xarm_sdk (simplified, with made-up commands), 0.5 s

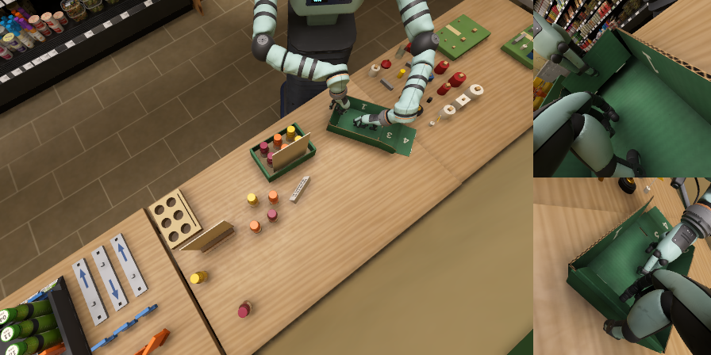R 494 26 55, -15 -32 -94, 41 84 -35, 16, tips 13 24 104, 13 68 105, 5 37 62. L 556 157 1, 0 0 -100, 28 96 0, 30, tips 14 -10 91, 13 -68 91, 5 -36 63. Base. Camera 1104 -210 956, -32 -6 -95, 0 100 -6
right.set_servo_cartesian([493.8, 26.4, 55.5, -159.5, 0.1, 154.4])
right.set_gripper_position(172)
right.move_thumb(13.1, 23.5, 104.3)
right.move_index(12.7, 68.1, 104.7)
right.move_middle(5.3, 36.7, 62.0)
left.set_servo_cartesian([555.8, 156.8, 1.1, -179.8, 0.3, 163.6])
left.set_gripper_position(312)
left.move_thumb(13.7, -10.2, 90.7)
left.move_index(12.8, -68.4, 91.4)
left.move_middle(5.0, -36.4, 62.8)
base.move(0.0, 0.0, 0.0)

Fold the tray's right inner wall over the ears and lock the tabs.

right.set_servo_cartesian([494.1, 24.9, 50.9, -163.1, -0.1, 154.4])
right.set_gripper_position(119)
right.move_thumb(12.2, 27.7, 104.3)
right.move_index(12.9, 67.3, 104.9)
right.move_middle(5.3, 36.3, 62.1)
left.set_servo_cartesian([556.1, 159.8, -9.2, -180.1, -0.1, 163.5])
left.set_gripper_position(305)
left.move_thumb(10.7, -9.1, 89.6)
left.move_index(12.8, -66.8, 92.7)
left.move_middle(5.0, -36.4, 62.9)
base.move(0.1, 0.0, 0.0)
